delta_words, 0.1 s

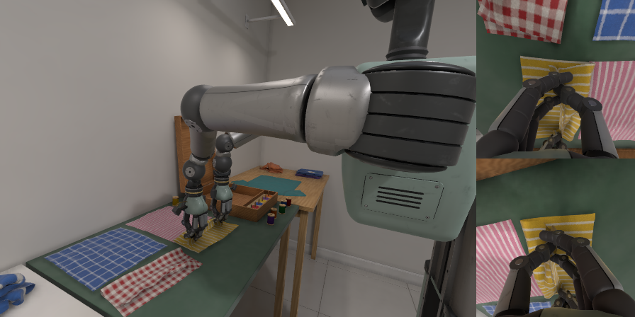R -53 402 903, 0 100 0, 84 0 -55, 0, tips 0 -8 145, 23 -14 138, 0 7 148, -23 -6 144. L -134 405 759, 2 100 -1, -83 2 55, 0, tips 0 6 142, 23 16 138, 0 -9 149, -23 9 142. Base. Camera 437, 1 16 99, 100 -5 0

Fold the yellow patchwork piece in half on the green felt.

R right 11 down 9 near 4 tipaway 0t500531478i500500500m500475488r500489493 L right 4 down 8 near 5 tipaway 0 open 1t500475483i500500500m500525488r500509494 B500500500
